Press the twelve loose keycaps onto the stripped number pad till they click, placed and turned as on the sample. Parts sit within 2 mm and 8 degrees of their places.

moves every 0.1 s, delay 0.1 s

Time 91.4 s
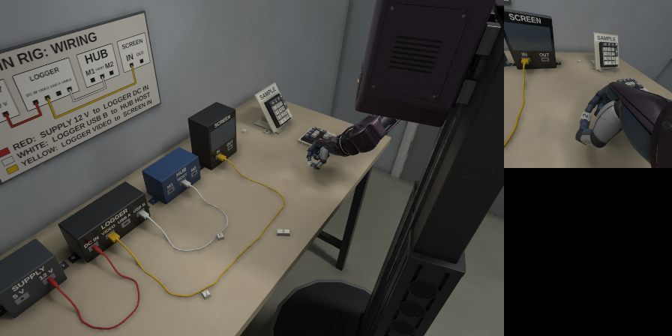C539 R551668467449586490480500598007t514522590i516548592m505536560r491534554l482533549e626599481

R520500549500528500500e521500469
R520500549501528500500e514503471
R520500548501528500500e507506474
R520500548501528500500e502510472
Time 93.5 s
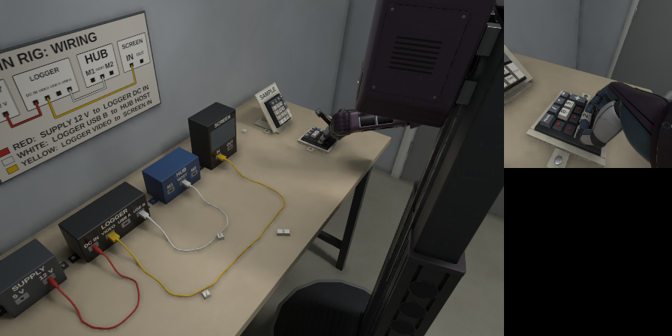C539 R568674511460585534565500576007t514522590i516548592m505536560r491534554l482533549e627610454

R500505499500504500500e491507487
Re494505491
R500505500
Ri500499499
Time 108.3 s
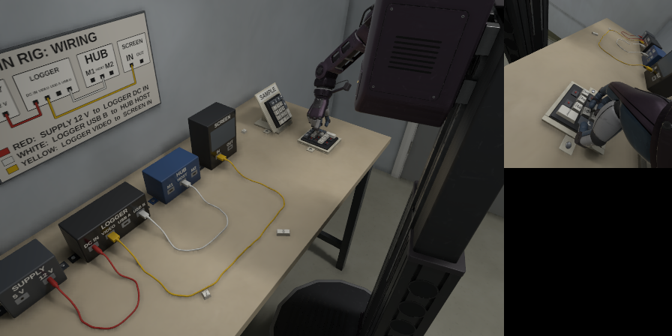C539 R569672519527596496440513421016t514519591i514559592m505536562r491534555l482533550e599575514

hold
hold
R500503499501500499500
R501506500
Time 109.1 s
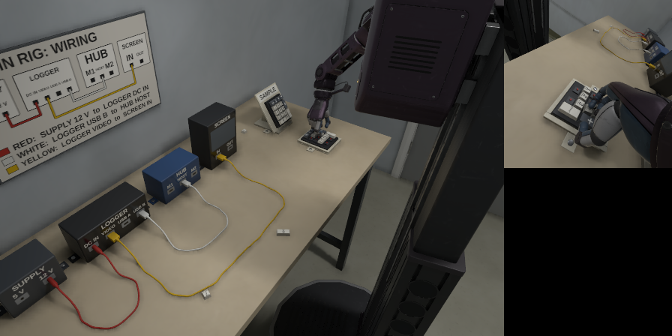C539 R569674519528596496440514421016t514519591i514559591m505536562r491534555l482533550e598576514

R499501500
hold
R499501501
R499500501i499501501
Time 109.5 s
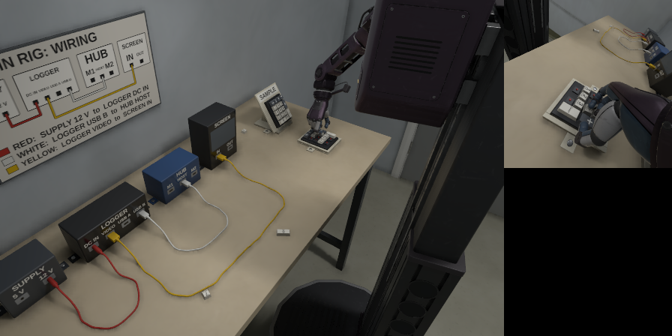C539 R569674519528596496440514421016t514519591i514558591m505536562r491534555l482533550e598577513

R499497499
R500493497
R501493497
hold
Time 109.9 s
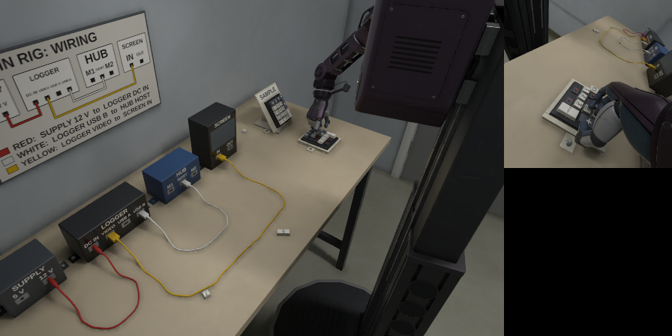C539 R569673519528596497440514421016t514520591i514559592m505536562r491534555l482533550e598576514

hold
hold
R501503502
R503506504
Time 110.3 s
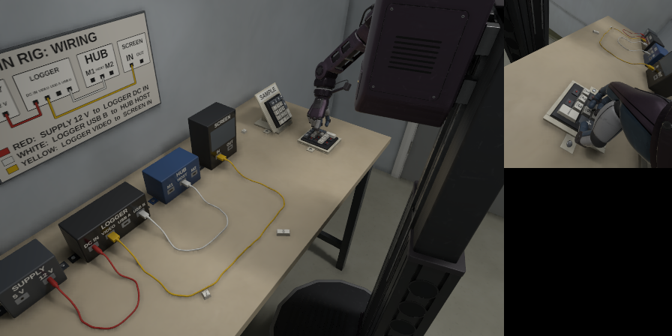C539 R569672519528596497440515421016t514520591i514559592m505536562r491534555l482533550e599575514

R504508503499500501500
R503508501
R503509500500500500500
R504511499i500500501
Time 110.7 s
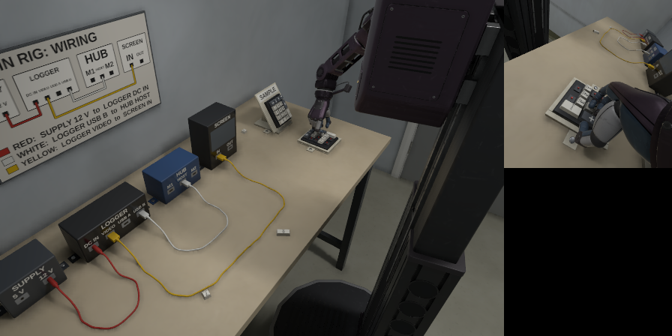C539 R570674520527596495440513421015t514520591i514559590m505536562r491534555l482533550e598577513

R504510500
Ri499502504
Ri499503505
Ri499503506
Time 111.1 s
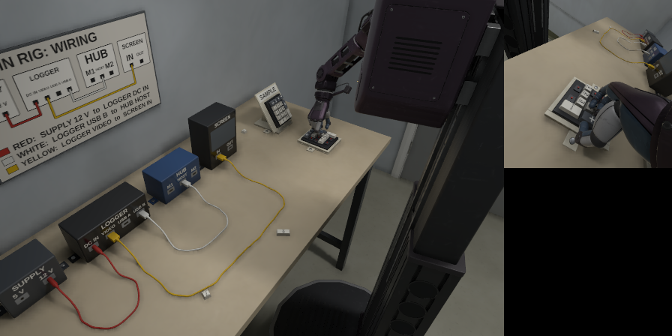C539 R570675520526596495440512421015t514520591i515558588m505536562r491534555l482533550e597579513

Ri498503507
R504502500498500497500i498504507
R503492499491500496500i498504508
R497485488486498495500i499504506e490500501
R486481469486496496500e492494504
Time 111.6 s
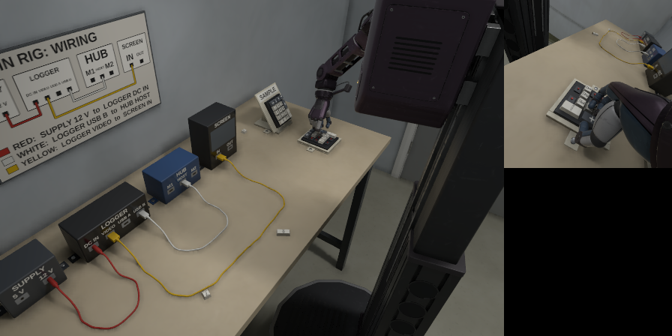C539 R571673520528595488440508420016t514519591i513561595m505536562r491534555l482533550e596579513

R478483452489493496500i500499498
R474490444494492497500i501498496
R473497443497491497500i501498496
R473500443499491498500
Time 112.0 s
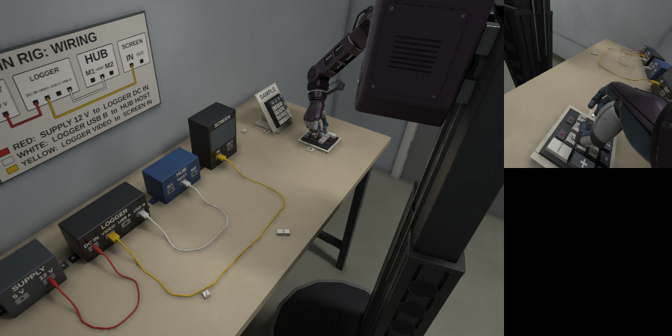C539 R563668502534592479448500415016t514519591i514560593m505536562r491534555l482533550e594577514

R473501443499491498500
R473500442499491498500
R473500442499491498500e475514494
R473500443499492499500e471515492
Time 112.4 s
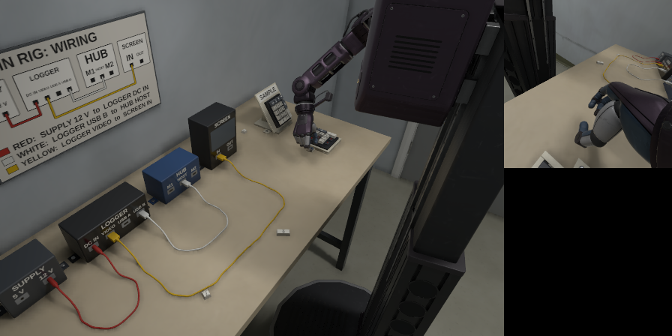C539 R554668483539590482457501410016t514519591i514560591m505536562r491534555l482533550e589581513

R474500444499491499500e468517489
R474500443499491498500e466519485
R474500443499491498500e463520482
R473500442499491498500e461520478
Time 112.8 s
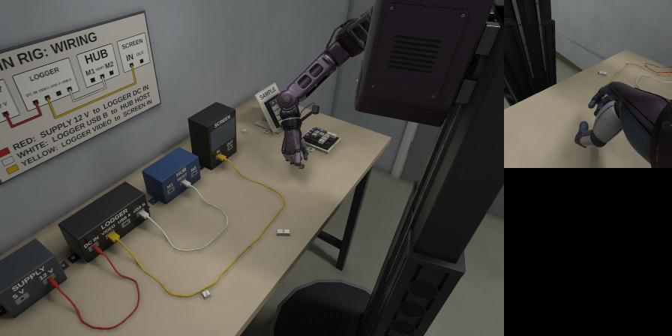C539 R544668462543589486469500405016t514519591i514560591m505536562r491534555l482533550e577587508

R473500443499491498500e460519474
R473500443499492498500e458518470
R474501443500492498500
R474500443500491499500
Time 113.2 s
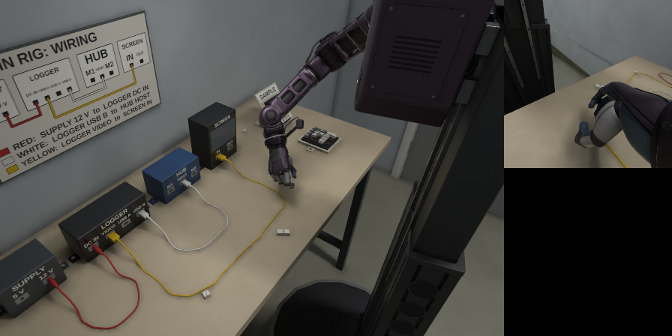C539 R534668440547588490480500402016t514519591i514560591m505536562r491534555l482533550e561595498

R474500443500491499500
R474500443500491498500
R478503448500492498500
R485507457500493499500
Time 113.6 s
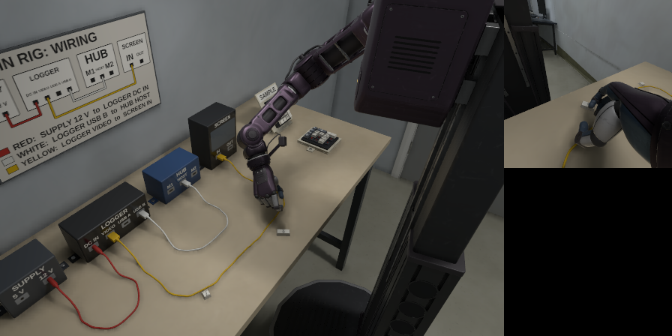C539 R524669418550586496492500400016t514519591i514560591m505536562r491534555l482533550e545601481

R494511471
R502513485500498500500
R508516496e502504492
R513521499
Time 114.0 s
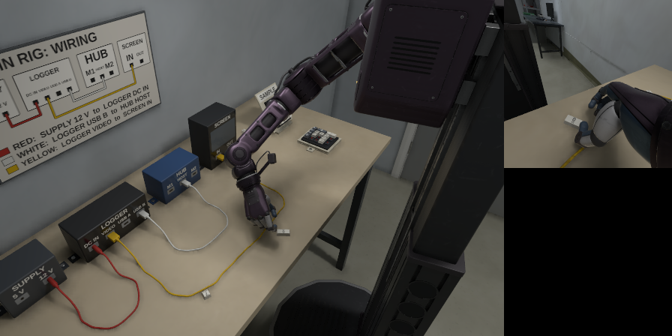C539 R521673406552585500499500400016t514519591i514560591m505536562r491534555l482533550e539604467

R514522500
R513520499
R509513499
R504507499
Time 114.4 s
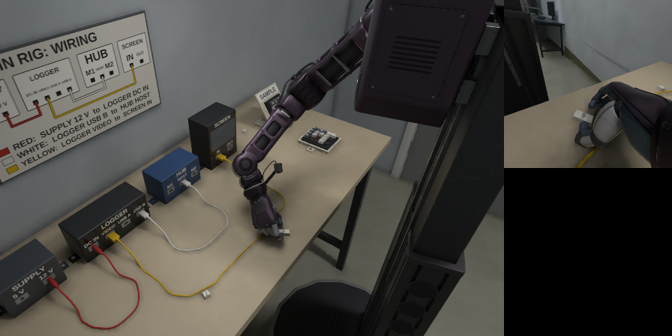C539 R525680406552585499499500400016t514519591i514560591m505536562r491534555l482533550e541606465

hold
hold
hold
hold
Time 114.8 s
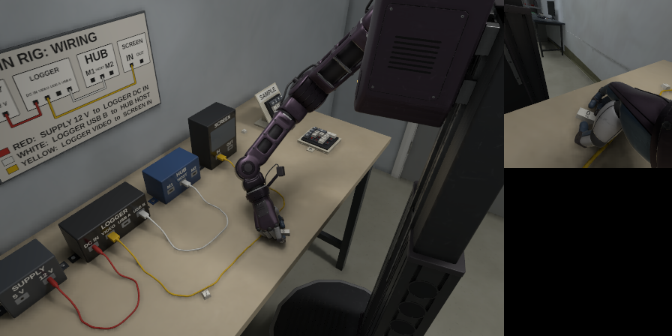C539 R526682406552586499499500400016t514519591i514560591m505536562r491534555l482533550e542607464

Rt500504500i500495500
hold
Rt501504500i501495500
Ri501495500
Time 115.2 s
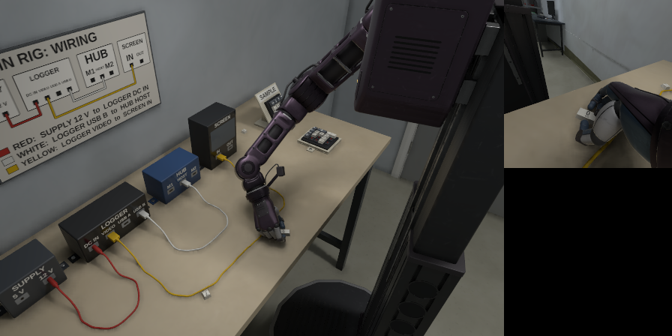C539 R526682406552586499499500400011t514522591i514555592m505536562r491534555l482533550e542607464

Rt501502500i501495500
Rt500502500i500495500
Rt500503500i500495500
Rt500502500i500497500
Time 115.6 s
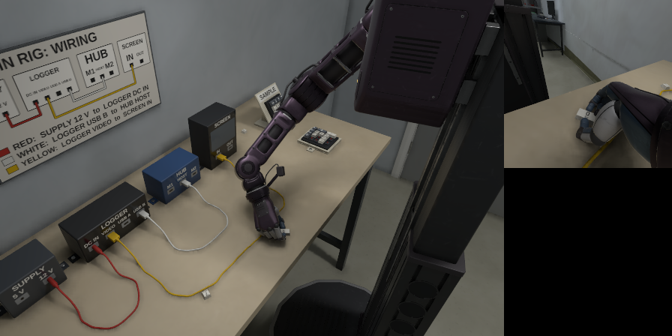C539 R526682406552586499499500400006t515525591i515550592m505536562r491534555l482533550e542607464

Rt500500499i500499499r500500499
Rm500501499l500500499
hold
Rt500502499i500498499m500500499r500500499
Rm500500499
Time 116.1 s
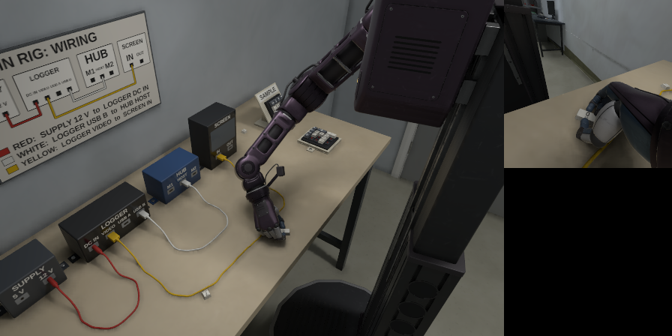C539 R526682406552586499499500400006t515525590i515550592m505537561r491534554l482533549e542607464

Rt500501500
hold
R500498499
R500488500
R501475502500501500500
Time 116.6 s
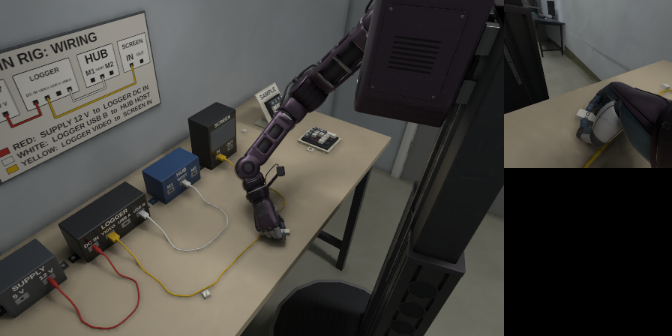C539 R526681406552586499499500400006t515525591i515550592m505537560r491533554l482533549e542607464

R505469511500507500500
R509470521500514500500
R515480533500521500500e531487554
R518490539499524500500e541488552
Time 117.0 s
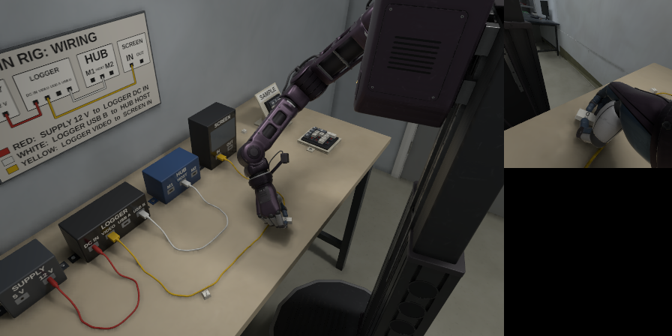C539 R528670411551586494487500401006t515525591i515550592m505537560r491533554l482533549e548602482

R520498543499527499500
R520500543500527499500
R519500542500527500500
R520500542500527500500
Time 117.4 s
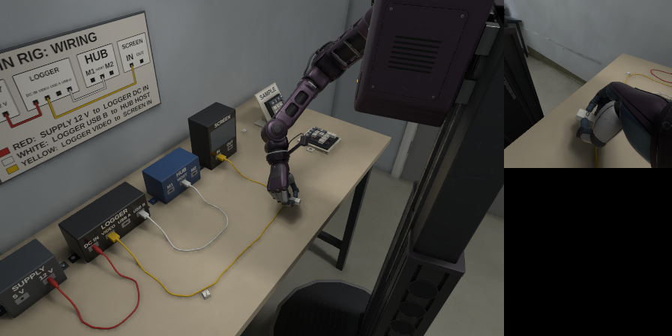C539 R535669425547586478458500409006t515525591i515550592m505537560r491533554l482533549e563599496

R520500542500527500500
R520500543500527500500
R519500542500527500500
R519500542500527500500
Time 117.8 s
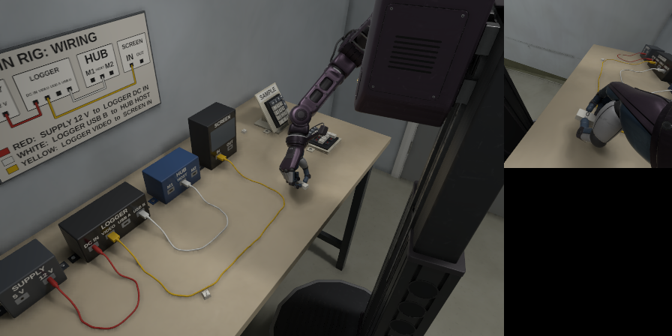C539 R543669443534586461425500434006t515525591i515550592m505537560r491533554l482533549e588590507

R520499542500527500500
R520499542500527500500
R519500540500526500500
R518500539500525500500
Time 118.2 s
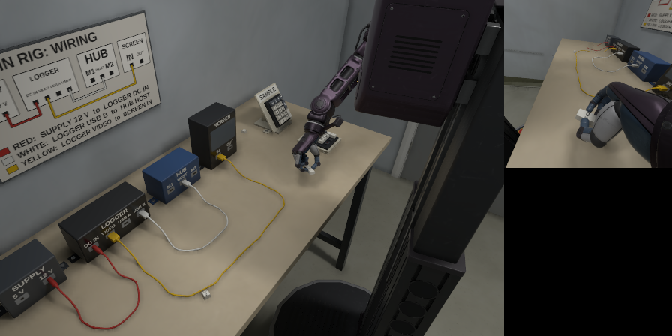C539 R549668457520586452408500460006t515525591i515550592m505537560r491533554l482533549e601584509

R517500537500524500500
R516500535500524500500
R516500535500524500500e538498482
R517500536500524500500e539500477
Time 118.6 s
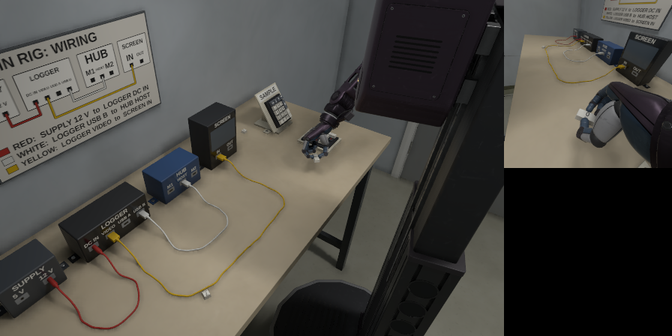C539 R556668474502586448400500496006t515525591i515550592m505537560r491533554l482533549e619579505

R519500539500526500500e538502473
R519500540500527500500e535504470
R519500541500527500500e531507469
R519500540500527500500e526508470
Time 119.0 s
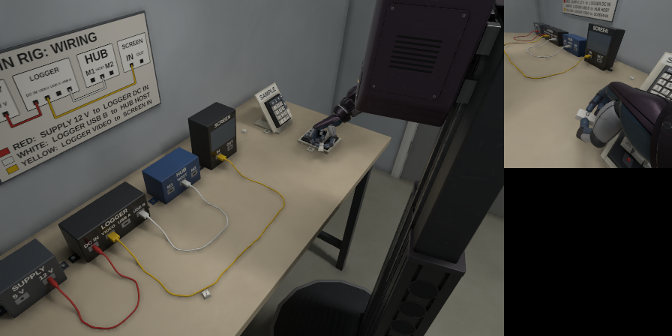C539 R562668490484586451404500529006t515525591i515549592m505537560r491533554l482533549e632580494

R517503534500524500500e519510473
R513506527500520500500e512513476
R508511518500513500500e504518480
R503515510500507500500e498520483
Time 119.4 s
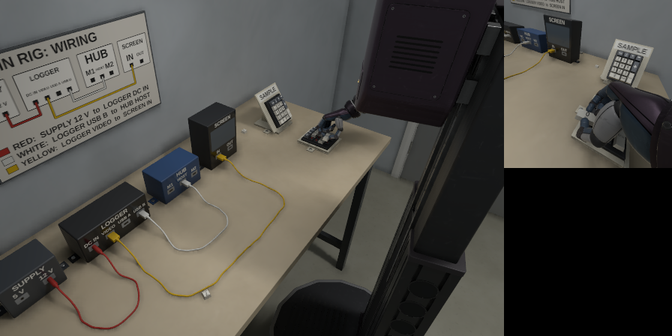C539 R568669502472586457416500554006t515525591i515549591m505537560r491533554l482533549e637582487

R500512504500503500500
R499506500
hold
hold
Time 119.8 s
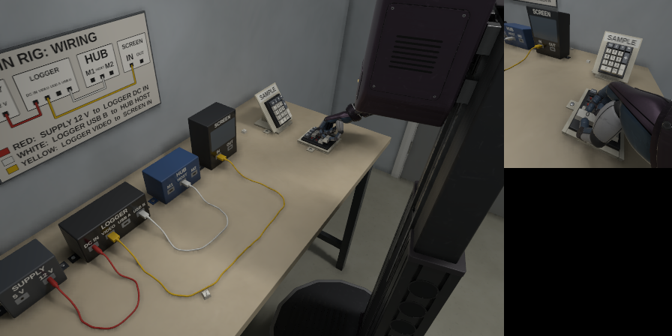C539 R569673505469585458420500559006t515525591i515549592m505537560r491533554l482533549e637588483

R499502499500501500500
R499504500500502500500
R499505500500502500500
R499505500
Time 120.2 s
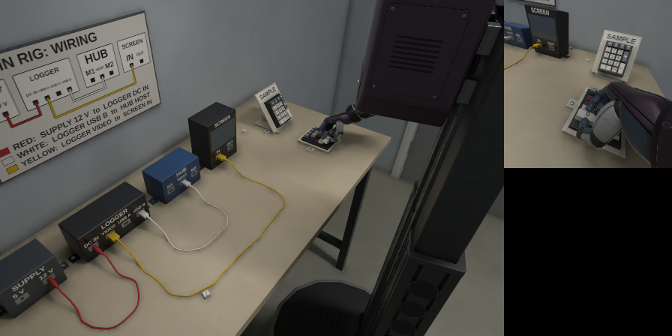C539 R569674505468585459420500561006t515525591i515550592m505537560r491533554l482533549e637589482

hold
Ri500499500
Ri500500501
Rt500499500i500501501
Rt500497500i500504501
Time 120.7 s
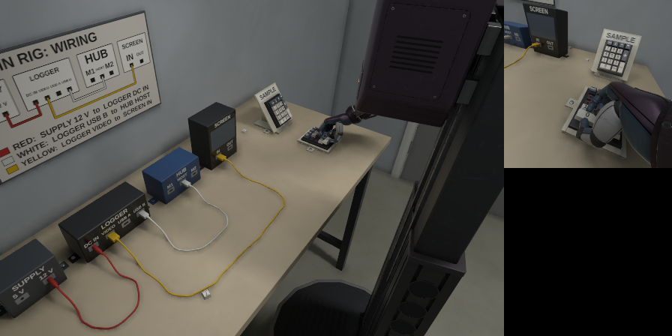C539 R569675505468585459421499561006t515524591i515549591m505537560r491533554l482533549e636590481

Rt499494501i499506500
Rt499493500i498511500m500500501r500500501l500500501
Rt500498500i498512501m500500502
Rt500500499i498510501r500500502
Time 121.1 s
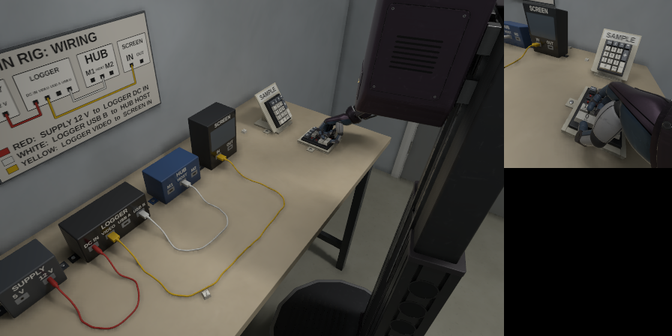C539 R569675505468585459421499561014t514519592i515554590m505537560r491533554l482533549e636590481

R499500499t500502499i498508501l501500501
R500495499499500498500r500501501
R501489498498500497500i499504502
R503490496496500495500i500499501
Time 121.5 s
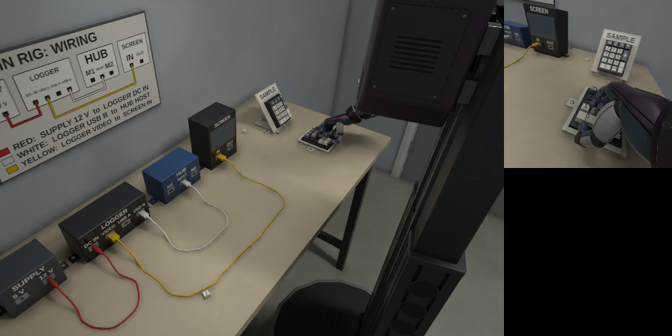C539 R569674505468586459421500561018t514519590i513564591m505537562r491534556l482533550e637589482

R506494494495500494500i501495500
R507498494495500493500
R506499495495500494500
R503499497497500496500i500498500
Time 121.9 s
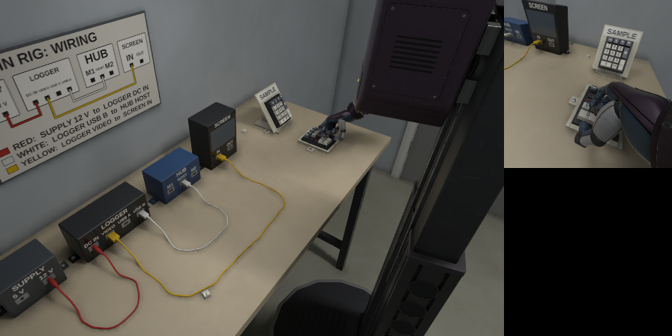C539 R572672503475585454421509561017t514520590i514561592m505537562r492534556l482533550e637582488

R501500498i500499500
hold
hold
R499499499
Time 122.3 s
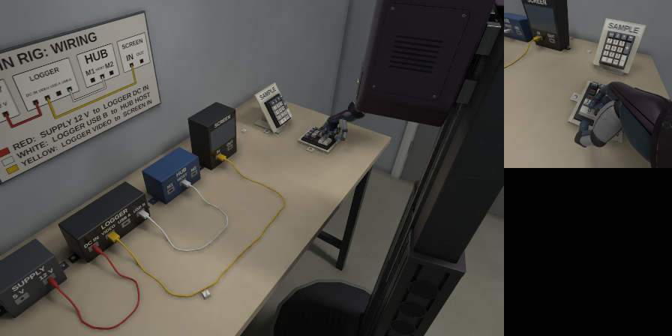C539 R573672502477585452422514561016t514520590i514559592m505537562r492534556l482533550e637580490

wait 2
R501503498
R503506495499500499500
R503509495
R501509496
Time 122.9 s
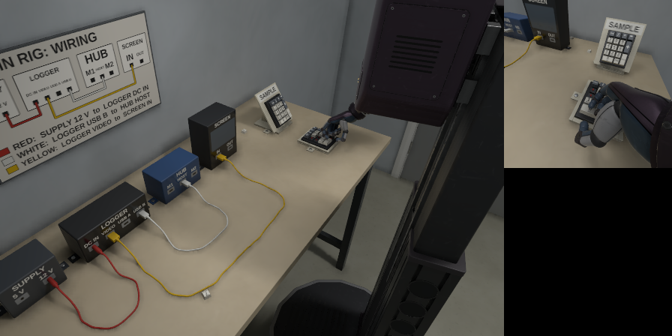C539 R574673501478584451422514560016t514520590i514559592m505537562r492534556l482533550e637581489

R500510496
R501511495
R501510495i499502503
hold
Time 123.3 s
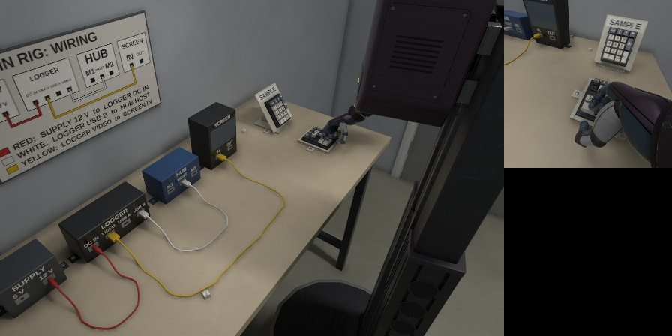C539 R574674501477585452422513561015t514520590i515557588m505537562r492534556l482533550e636583488

Ri498504505
Ri497504506
Ri497505507
R502504495i497506507
R503494495i497507507
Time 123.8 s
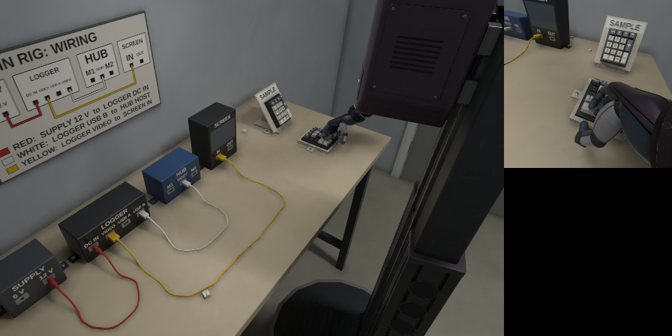C539 R574674501477585453422512561014t514520590i515557589m505537562r492534556l482533550e637583487

R502487495i497507507
R499481496
R498482498i500499499
Ri501496496
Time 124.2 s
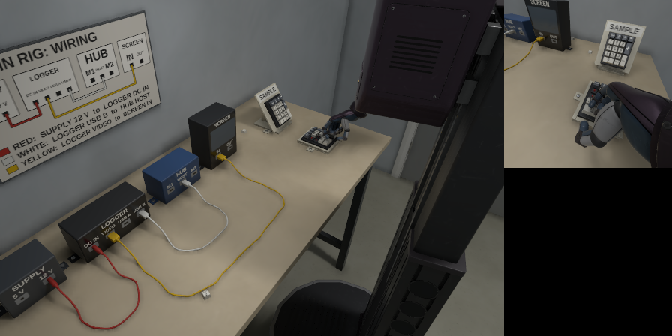C539 R574669500478585452422514561018t514520590i513564596m505537562r492534556l482533550e638578489

R499497499i501496496
hold
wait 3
B502501503
B506505513
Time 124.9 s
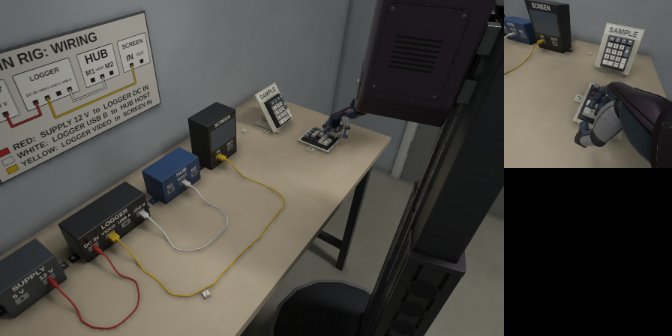C539 R574668500478584451422515561016t514520590i514559592m505537562r492534556l482533550e639575491

B512511528
B519518542
B524523554
B528527564
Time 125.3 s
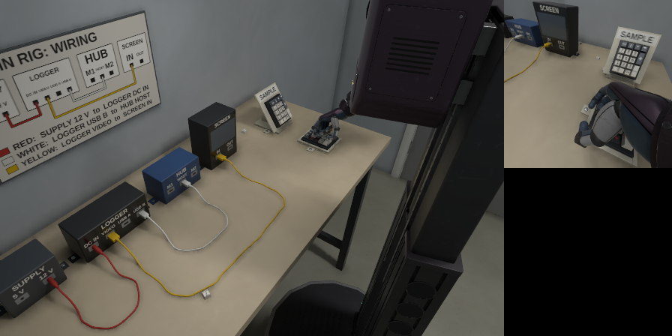C539 R558668496482584449416515553016t514520590i514559592m505537562r492534556l482533550e618575493

B531529571
B533531575
B532532575
B530530571
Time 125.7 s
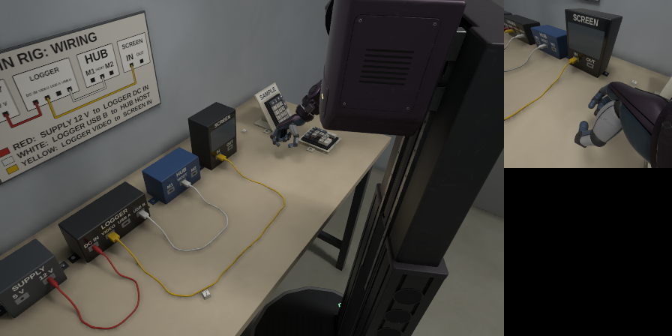C539 R521668480494584447407515534016t514520590i514559592m505537562r492534556l482533550e581575490

B529527566
B525523557
B520519545
B514513531
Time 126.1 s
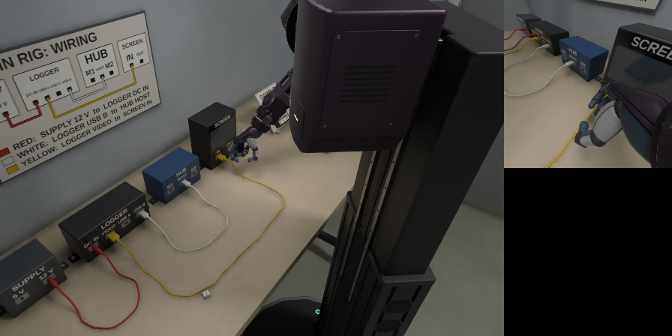C539 R495668463503584447403515518016t514520590i514559592m505537562r492534556l482533550e557575484

B507506516
hold
hold
hold
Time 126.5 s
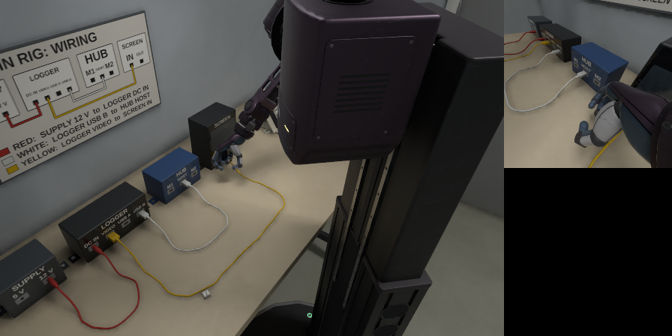C539 R487668456506584447402515513016t514520590i514559592m505537562r492534556l482533550e548576480

hold
hold
hold
hold
